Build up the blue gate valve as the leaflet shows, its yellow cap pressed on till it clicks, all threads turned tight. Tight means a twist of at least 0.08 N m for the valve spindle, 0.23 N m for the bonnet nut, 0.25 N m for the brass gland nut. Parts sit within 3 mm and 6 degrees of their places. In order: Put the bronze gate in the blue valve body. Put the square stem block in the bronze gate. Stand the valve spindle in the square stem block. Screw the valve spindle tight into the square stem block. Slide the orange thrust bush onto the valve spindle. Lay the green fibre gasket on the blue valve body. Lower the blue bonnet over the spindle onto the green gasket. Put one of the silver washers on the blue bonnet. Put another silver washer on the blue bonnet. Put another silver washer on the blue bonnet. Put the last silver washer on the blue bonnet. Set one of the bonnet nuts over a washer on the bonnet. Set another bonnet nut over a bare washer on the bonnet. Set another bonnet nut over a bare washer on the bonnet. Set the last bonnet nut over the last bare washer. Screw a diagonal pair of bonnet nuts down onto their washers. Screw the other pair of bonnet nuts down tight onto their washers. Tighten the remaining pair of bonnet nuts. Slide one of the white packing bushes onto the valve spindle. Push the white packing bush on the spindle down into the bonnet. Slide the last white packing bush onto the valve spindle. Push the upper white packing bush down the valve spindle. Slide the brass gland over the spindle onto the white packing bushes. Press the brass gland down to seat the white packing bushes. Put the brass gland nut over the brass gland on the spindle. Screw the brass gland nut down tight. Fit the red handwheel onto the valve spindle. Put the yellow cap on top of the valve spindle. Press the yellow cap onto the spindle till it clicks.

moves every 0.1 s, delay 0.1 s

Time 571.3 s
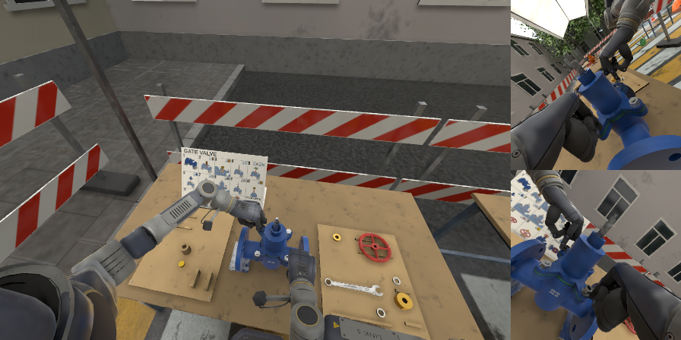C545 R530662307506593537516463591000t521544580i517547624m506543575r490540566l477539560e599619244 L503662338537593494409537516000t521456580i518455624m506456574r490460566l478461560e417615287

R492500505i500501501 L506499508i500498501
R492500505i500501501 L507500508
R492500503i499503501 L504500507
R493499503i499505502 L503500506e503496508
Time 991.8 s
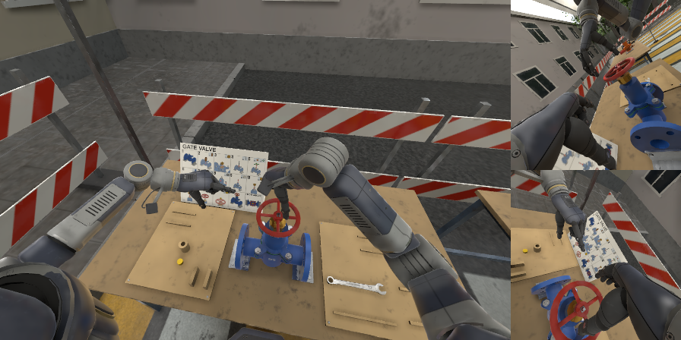C545 R515611330501600490452509588090t515494624i521599625m504599625r487600622l473596607e584603285 L470629346544589509413545481072t516512623i515394624m506457574r490460566l478461559e390598270

R511500498502497501500t500509500i500492500m500491500r500492500l500491503 L493506494500501502500t499489502i500508502
R522501498505494503500t500513500i500488500m500487500r500488500l500488503 L484513489499502505500t499484502i500511502
R533502497508492505500t500511500i500489500m500487500r500489500l499487502 L477520485499503508500t500486501i500512501
R542503496511490506500t500511500i500489500m500488500r500488500l499493499 L471525482499505510500i500511500e493493490
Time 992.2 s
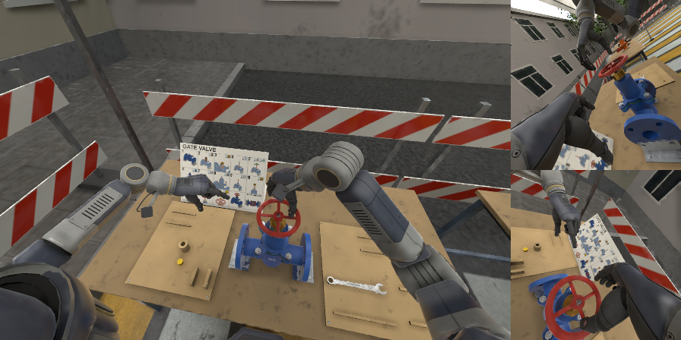C545 R521611329499600496447503585070t515504624i521589626m504589625r488590622l474583611e588606280 L465633343540591508410541483056t515501624i515404626m506457574r490460566l478461559e390598268

R547504496512488507500t500511500i500489500m500488500r500488500 L467528480498505511500t500495500i500511500e492491489
R550504496511487508500t500511500i500489500m500490500r500489500l500501499 L465530479498505512500t500499498i500511500e493493489
R551504497511487509500t500503500i500495500m500495500r500495500l500498500 L465531479499506512500t500499498i500511500e494494489
R551505498511487509500t500503500i500497500m500498500r500497500l500498500 L465531479499506512500t500492500i500511500
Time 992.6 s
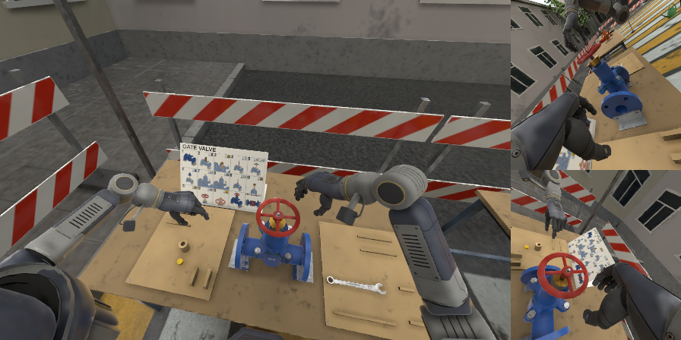C545 R541613329486598512433482572045t515516625i521576626m504576625r488577622l473579609e595617258 L449646334524597503404525489042t515495625i515418626m506457574r490460566l478461559e386595263

R550506498510487509500t500501500i500498500 L466533480499505511500t500489500i500505500
R549509497509487510500t501512498i500492498m500497499 L469537482499504510500t500489500i500505500
R542517497508488509500t500503499i500498499m500499500 L474541484499504509500t500491500e501503496
R533525498506491507500t500500501i500502500 L479544487500503508500t501489499i502516497m500500499r500500499l500500499e503506499
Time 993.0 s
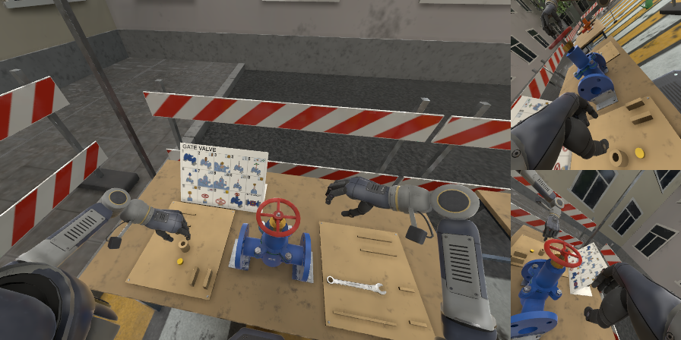C545 R562616329468592522426461554035t515522624i521571625m504573625r488575622l473577609e594623244 L434663326509600501400509496027t515483625i515426626m506457574r490460566l478461559e385595257

R520527499504495504500t500496501i500504501m500501501 L484547490500502506500t500499500i500501500m500499500r500500501l501500500e507513501
R508523499 L489546493500502504500t500499500r500500501e510516505
R502514499 L495539496m500500501l500500501e511515506
R500507499 L498530497
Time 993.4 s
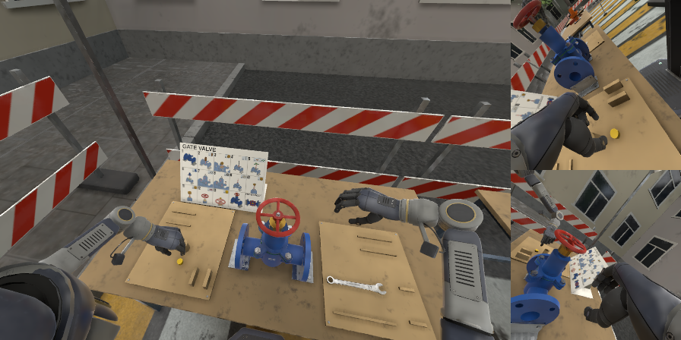C545 R569627329461589524425454547040t515519625i521574625m504574625r488575622l473577609e592625241 L427683322501600500400501500021t515479625i516429626m506456574r490460567l479461559e388600257

L500518498500500501500r500500499
L500507500
R501499499 L500501500
hold
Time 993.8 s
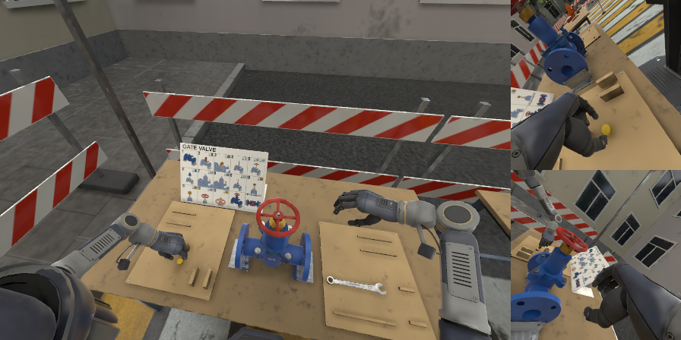C545 R569628329462589524425455548040t515519625i521574625m504574625r488575622l473577609e591625240 L426690322500600500400500500021t515478625i515428626m506456575r490460566l478461560e391604259

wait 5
R499500499
hold
hold
hold
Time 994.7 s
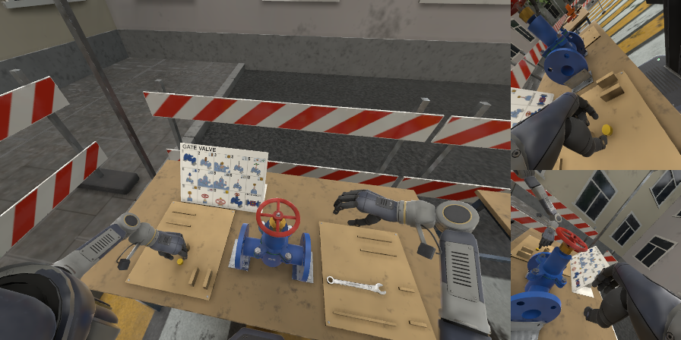C545 R569628329462589524424455548040t515519625i521574625m504574625r488575622l473577609e591625240 L427690322500600500400500500021t515478625i515428626m506456575r490460566l478461560e391604259

L500509499
L499518499
L500516499
L500511499
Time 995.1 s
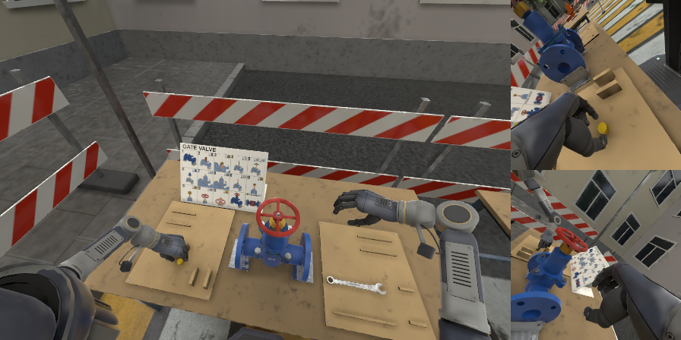C545 R569628329462589524424455548040t515519625i521574625m504574625r488575622l473577609e591625240 L426695322501600500400501500021t515478625i515428626m506456575r490460566l478461560e393606260

L500507499
L500503499
L500501500
hold
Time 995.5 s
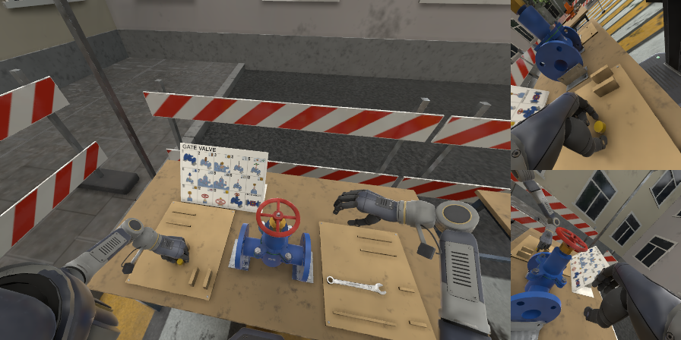C545 R569628329462589524424455548040t515519625i521574625m504574625r488575622l473577609e591625240 L426698322500600500400500500021t515478625i515428626m506456575r490460566l478461560e394608261

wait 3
Lt500494500i500506500
hold
Lt500494500i500506500
Lt500495500i500506500
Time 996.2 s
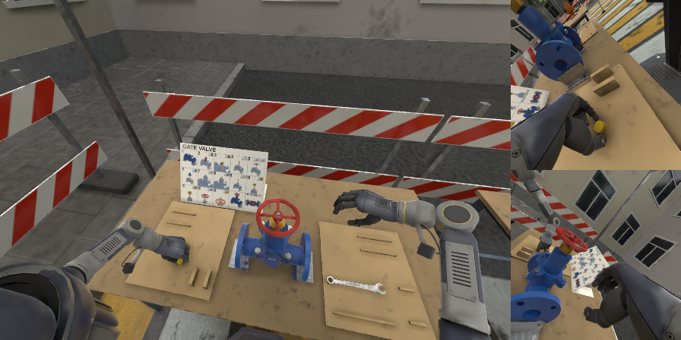C545 R569628329462589524424455548040t515519625i521574625m504574625r488575622l473577609e591625240 L426698322500600500400500500015t515474625i515432626m506457575r490460566l478461560e395608261

Lt499495500i500506500
Lt499496500i500507500
Lt500498499i500505499
Lt501494498i501508497m500500498r500500499l501500498
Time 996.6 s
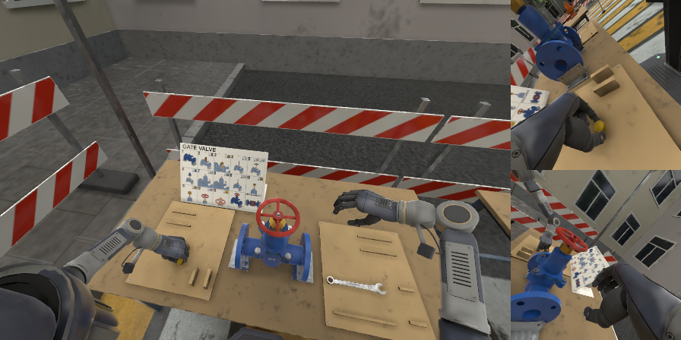C545 R569628329462589524424455548040t515519625i521574625m504574625r488575622l473577609e591625240 L426698322501600500400501500009t515470625i515436627m506457575r490460566l478461560e395608261

Lt502490497i502510496m500500497r500500497
Lt501493498i501505498m500500497l501500497
Lt501495498i500503499m500500497r500500497
Lt501495499m500500497r500500497l500500498
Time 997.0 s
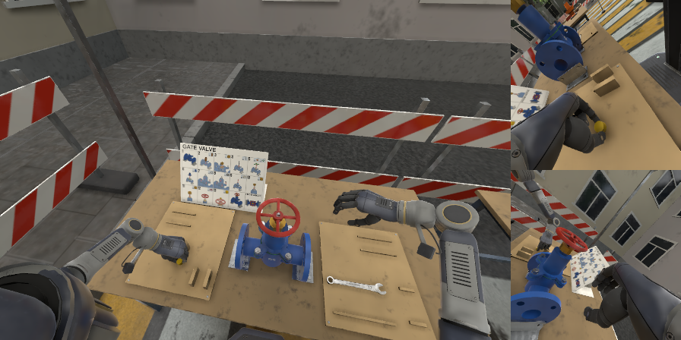C545 R569628329462589524424455548040t515519625i521574625m504574625r488575622l473577609e591625240 L426698322500600500400500500008t515470624i516438625m506456572r490460564l479461558e395608261

L500498499m500500497r500499498l500499498
L500497499
L500495499
L500492499
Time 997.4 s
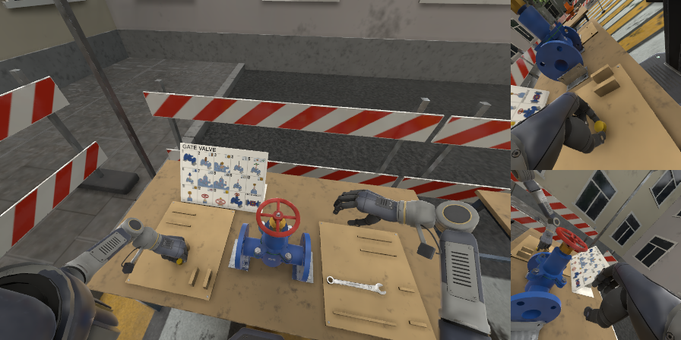C545 R569628329462589524424455548040t515519625i521574625m504574625r488575622l473577609e591625240 L426698322500600500400500500009t515470624i515438625m507456569r490459561l479460555e394608261

L500488499e493492498
L501484499
L500483499
L500484499
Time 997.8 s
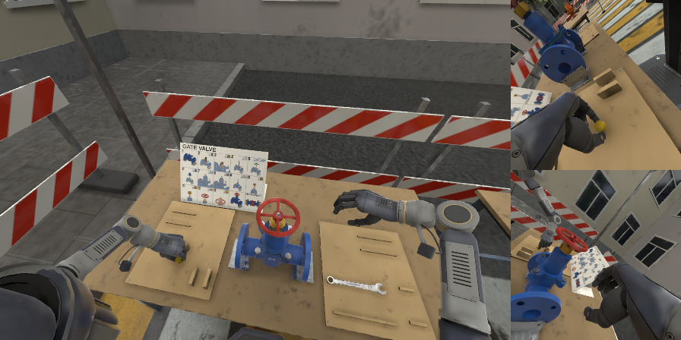C545 R569628329462589524424455548040t515519625i521574625m504574625r488575622l473577609e591625240 L426692322500600500400500500009t515470624i515438625m507456568r490459561l479460555e392605260

L500489499
hold
L501499499
hold
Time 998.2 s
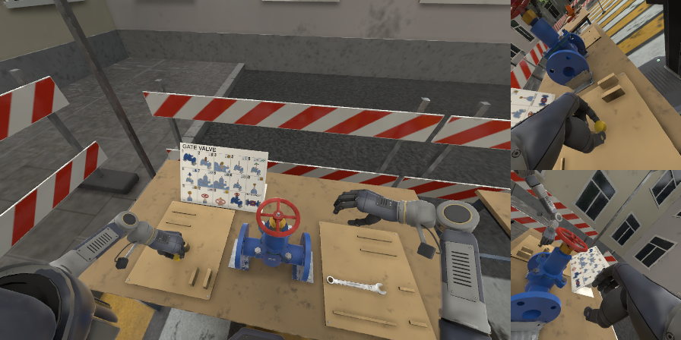C545 R569628329462589524424455548040t515519625i521574625m504574625r488575622l473577609e591625240 L426688322500600500400500500009t515470624i515438625m507456568r490459561l479460555e390603258

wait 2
L506491499500498500500
L514481499500496501500
L520473500500495501500e492489494
L526466500501493500500e491487495
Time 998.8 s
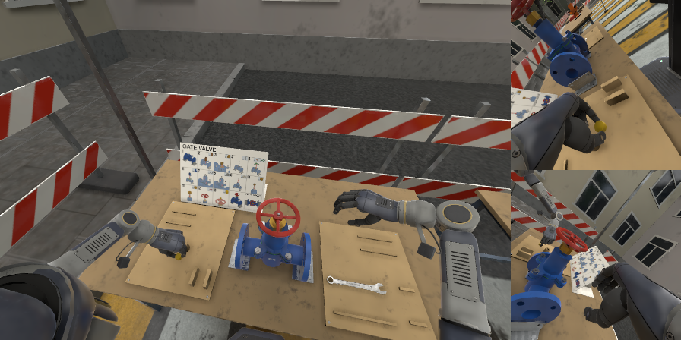C545 R569628329462589524424455548040t515519625i521574625m504574625r488575622l473577609e591625240 L429684322500600500400500497009t515470624i515438625m507456568r490459561l479460555e389602257

L529462500500492500500e492486495
L531460500500492500500e493486499
L531460501500491499500e493486502
L531460500500491499500
